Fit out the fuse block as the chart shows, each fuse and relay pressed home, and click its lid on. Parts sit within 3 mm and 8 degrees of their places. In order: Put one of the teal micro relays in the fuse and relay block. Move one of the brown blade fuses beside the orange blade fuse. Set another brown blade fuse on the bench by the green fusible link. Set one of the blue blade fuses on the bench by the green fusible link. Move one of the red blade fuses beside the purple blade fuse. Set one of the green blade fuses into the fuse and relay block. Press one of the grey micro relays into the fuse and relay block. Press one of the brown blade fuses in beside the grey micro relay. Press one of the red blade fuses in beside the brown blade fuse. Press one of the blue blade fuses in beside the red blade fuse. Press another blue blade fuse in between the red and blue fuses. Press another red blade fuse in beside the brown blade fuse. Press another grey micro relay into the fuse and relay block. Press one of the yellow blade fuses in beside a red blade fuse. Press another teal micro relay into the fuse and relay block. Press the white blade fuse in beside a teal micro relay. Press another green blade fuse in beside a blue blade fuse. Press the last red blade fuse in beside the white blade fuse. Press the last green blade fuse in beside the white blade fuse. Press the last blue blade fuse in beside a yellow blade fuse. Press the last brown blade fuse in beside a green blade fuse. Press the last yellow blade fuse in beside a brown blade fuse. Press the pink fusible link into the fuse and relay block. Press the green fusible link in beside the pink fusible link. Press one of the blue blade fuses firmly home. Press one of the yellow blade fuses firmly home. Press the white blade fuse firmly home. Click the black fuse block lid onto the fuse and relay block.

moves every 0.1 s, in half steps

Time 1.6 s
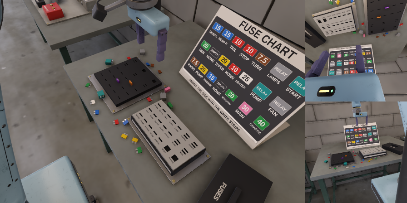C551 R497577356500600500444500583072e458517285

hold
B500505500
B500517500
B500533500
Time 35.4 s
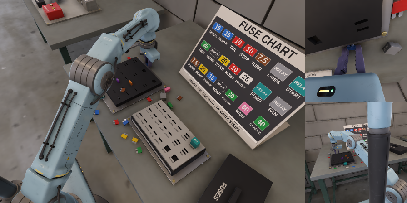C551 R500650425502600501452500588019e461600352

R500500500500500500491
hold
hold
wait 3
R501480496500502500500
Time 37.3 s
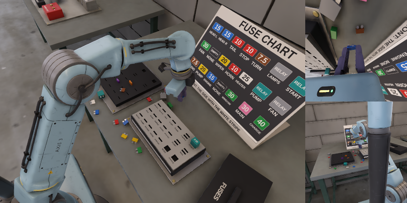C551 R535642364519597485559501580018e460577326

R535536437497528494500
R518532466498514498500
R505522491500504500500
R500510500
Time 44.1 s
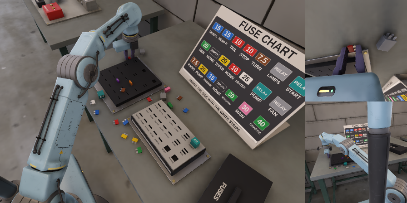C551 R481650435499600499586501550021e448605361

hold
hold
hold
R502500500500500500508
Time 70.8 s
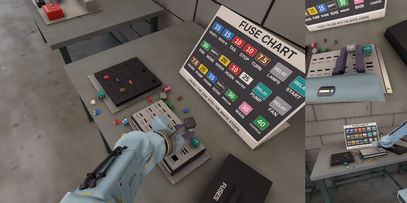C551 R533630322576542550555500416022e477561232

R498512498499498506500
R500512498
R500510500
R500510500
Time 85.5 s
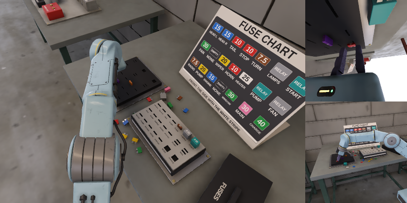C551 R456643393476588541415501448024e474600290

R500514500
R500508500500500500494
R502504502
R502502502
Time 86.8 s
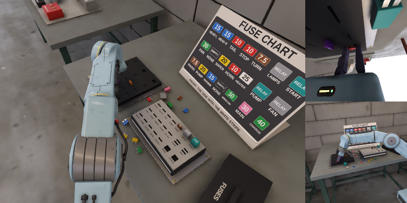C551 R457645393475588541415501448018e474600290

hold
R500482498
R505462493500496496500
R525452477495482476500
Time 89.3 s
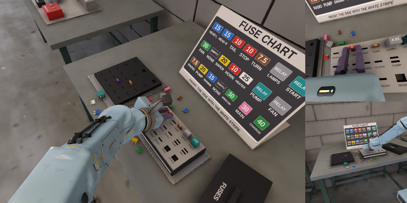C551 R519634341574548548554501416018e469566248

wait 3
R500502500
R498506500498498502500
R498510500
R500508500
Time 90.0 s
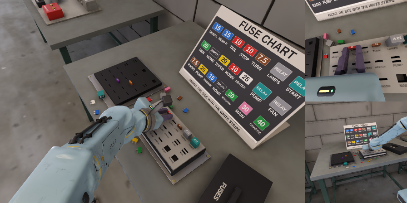C551 R519635341573549549555501417018e469566248

R502510502
R502514502
R502518500
R502522502
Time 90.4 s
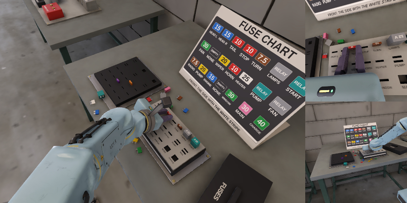C551 R519636341573548549555501417018e469567249

R502520502
hold
hold
R502508498
R503502496500500500510
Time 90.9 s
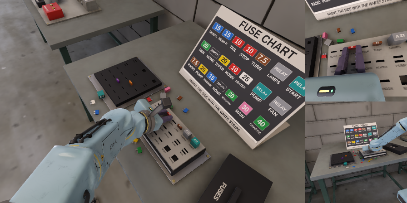C551 R519637341573547549555501417018e469567250

R503500496500500500505
R501500496
hold
hold
hold
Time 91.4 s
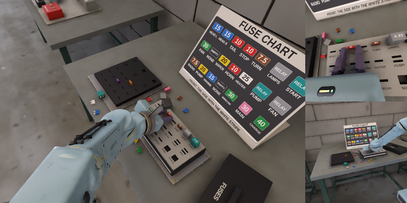C551 R519637340573548549555501417023e469567249

hold
hold
hold
R500500502
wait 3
R493494495
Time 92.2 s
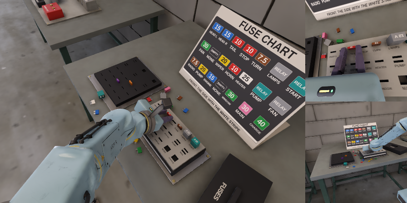C551 R519637341573548549555501417023e469567249

R489486491
R487472492
R487464492
R487470496497502504500
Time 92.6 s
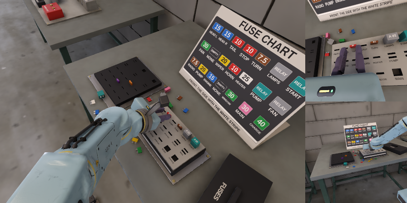C551 R517632339573548549555501417023e469565245

R486482502493504509500
R477490507488508518500
R463490509483510528500
R451494512478512537500
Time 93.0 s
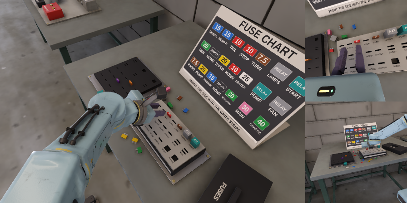C551 R511628340568561541551501414023e469565244

R437496516475512543500
R422498520472516552500
R410502521469518560500
R404506522472518566500
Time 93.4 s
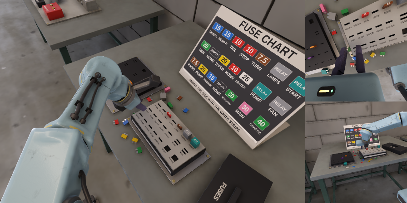C551 R495628344542589519540500408023e471569254

R400508522474518570500
R400512522474520570500
R402520524476520569500
R400528524481520571500
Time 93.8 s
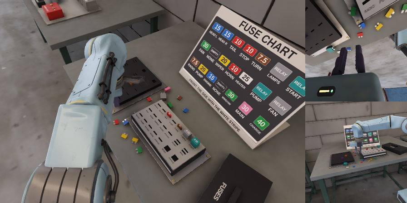C551 R472630349493600499527500404023e475578268

R406536522484520566500e520534544
R426548517488516550500
R449554512492510531500
R475544507496506517500
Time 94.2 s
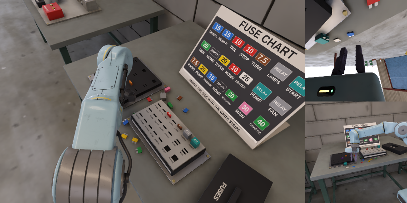C551 R457638353458590493517500401023e478584276

R494528501
R502514500
hold
hold
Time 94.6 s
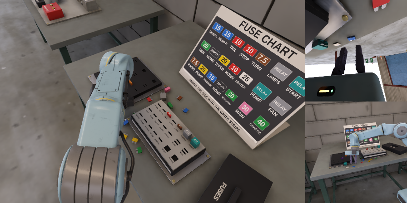C551 R455643353454588493515500401023e479585276

hold
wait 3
R500514498500502500500
R500528498500502502500
R502530498
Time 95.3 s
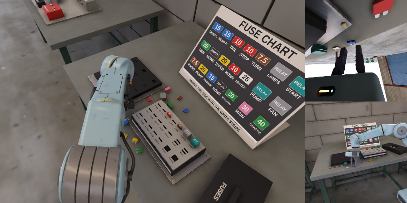C551 R455646353453588493514500401023e479585276

R502522500
R498514500
R500510500500500500495
R500504500
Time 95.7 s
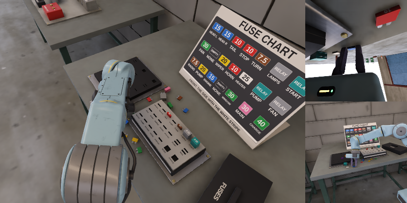C551 R455650353453588493514500401020e480585277

R500500502
hold
hold
R500500500500500500491
R498500500500500500491
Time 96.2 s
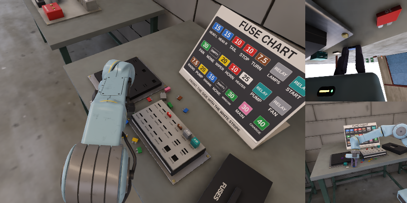C551 R455650353453588493514500401019e480586277

R498500502500500500491
hold
hold
hold
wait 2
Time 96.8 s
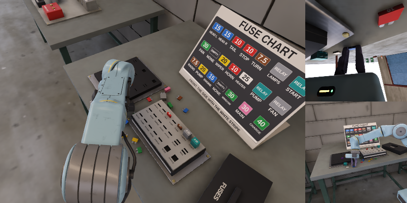C551 R455650353453588493514500401018e480586278

R502480498
R508456499501500496500
R530438498506492471500
R556432499509486446500
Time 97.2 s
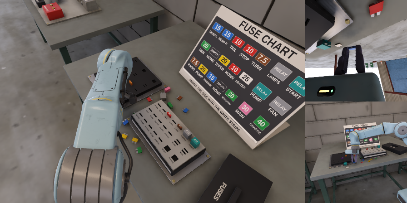C551 R459640353466594495518501402018e478584275

R576442499514482434500
R589458499517480427500
R591472501519480427500
R593480501523480427500
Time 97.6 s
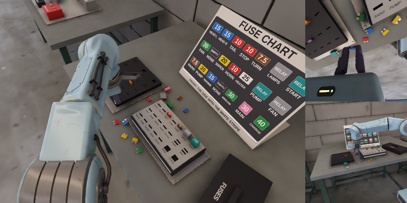C551 R476632353511599504530501405018e471578269

R597486500527480426500e466466450
R595490498528480430500
R595496500530480432500
R591500501532480436500
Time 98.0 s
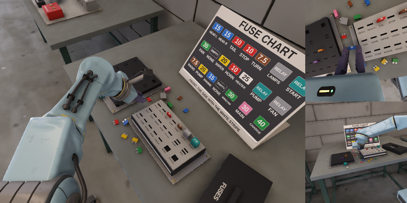C551 R499630353561573531545501411018e466572259

R581508500529482444500
R568516500525484455500
R544520499517490472500e478504505
R516522498509494489500
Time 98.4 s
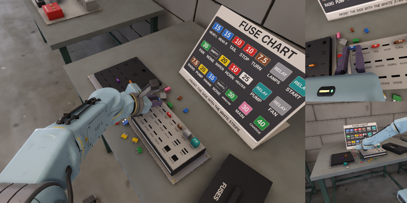C551 R511632353574548547554501416018e462571257

R502516500502498498500
hold
hold
hold
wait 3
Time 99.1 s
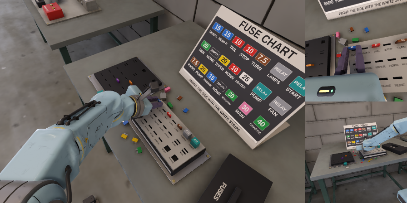C551 R511634353574548548554501416018e461571258

R500502500500498498500
R500506500
R500508500
R500508500
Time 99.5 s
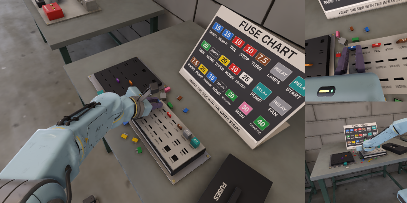C551 R511635353574547548555500416018e461571258

R500510500
R502512500
R502516500
R502520500
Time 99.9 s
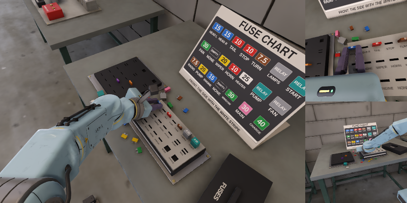C551 R511637353574546549555501416018e460572259

R502518500498500500500
R502516502
hold
hold
R502506500
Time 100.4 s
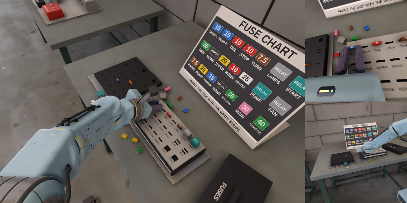C551 R511637353574546549555500416018e460572259

R502502498500500500510
R502502498500500500505
R502498498
hold
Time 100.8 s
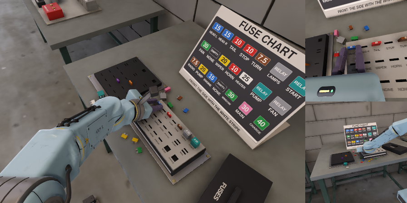C551 R512637352574546549555500416023e460572259

R500498500
hold
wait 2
R494494497
R489486491
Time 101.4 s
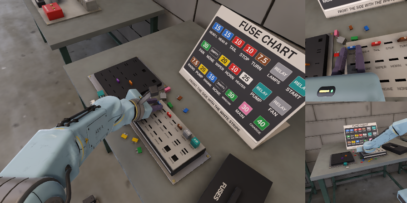C551 R511637352574546549555500416023e460572258

R487474490
R489464491500502502500
R496468497501506510500
R506480499500512520500
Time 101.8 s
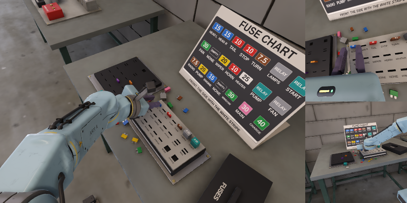C551 R509631350574547548554502416023e461569254

R516490502502520534500
R525494503504528548500
R529498504503534556500
R531500504503536560500
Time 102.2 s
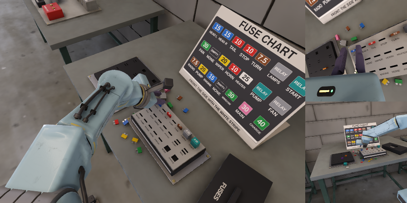C551 R513629351565566537536516408023e468570256

R533502504504538566500
R537502504504540568500
R537506505504540568500
R537508505504542568500
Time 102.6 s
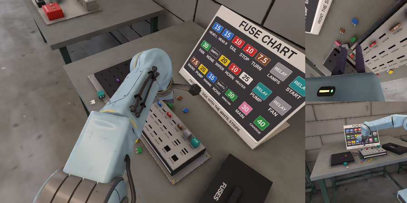C551 R521629352530592524491527404023e482574262

R537512505504542568500
R537516507506540568500
R539522507506540568500
R539530505504540566500
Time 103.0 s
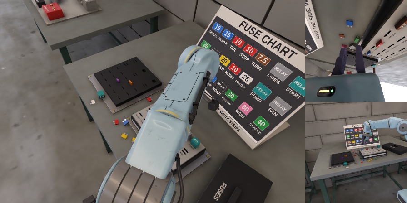C551 R528632354494597524455519412023e499583268

R533544506503534554500
R525554505501524540500
R514544502500512520500
R506528499501504506500
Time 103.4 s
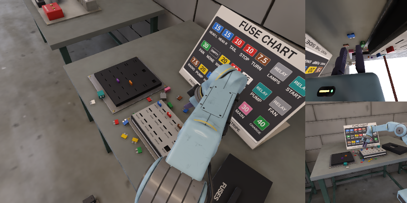C551 R535641355465589530434500425023e510590270

hold
R500504500
hold
hold
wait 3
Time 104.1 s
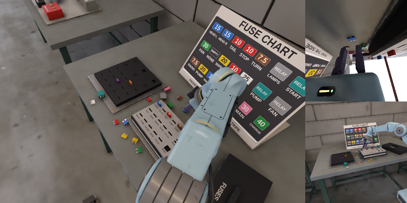C551 R535643355465588531433500425023e510590270

R500514500500502500500
R498528498
R498530498500502500500
R500522500
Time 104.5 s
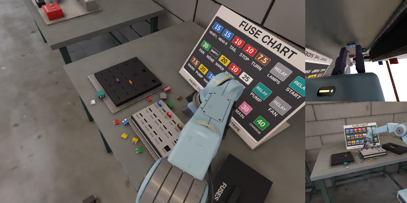C551 R535648355465588531432500426023e510590270

R500514500
R500510500500500500495
hold
R502502502
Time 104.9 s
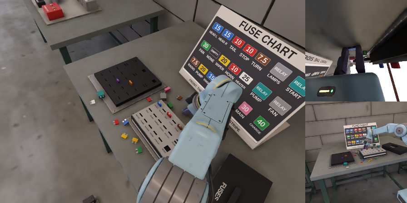C551 R535650355465588531432500426019e511590270

R502500502500500500491
R502500502500500500491
R500500502500500500491
hold
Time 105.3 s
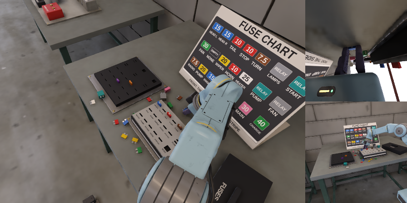C551 R535650355465588531432500426018e511590270

hold
hold
R500480498
R498458498500498498500
R493442495490484485500
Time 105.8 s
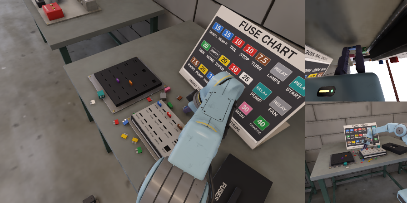C551 R535647355465588531433500426018e510589270

R487438494476468471500
R479446493471460459500
R477460491472456453500
R474470489475452447500
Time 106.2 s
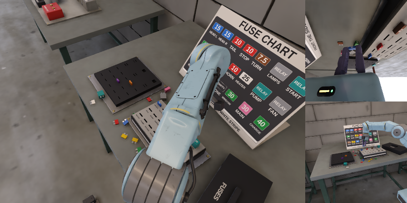C551 R531634353487599507456501410018e502591276

R474478489479452444500e423478510
R474482489485452443500e418462490
R475484491489450441500
R474488489495450440500
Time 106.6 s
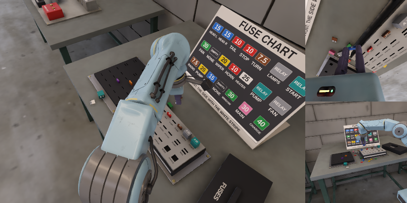C551 R526630351529596498491500400018e486584274

R473492491501452439500
R473494491509452440500
R473498491513452444500
R475500491516454448500
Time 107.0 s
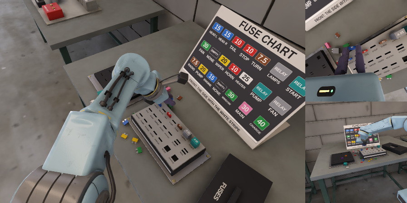C551 R520628348565574519527501404018e472572260

R477504493518458451500
R477510495517464462500
R479516497515474474500
R488520498508486487500
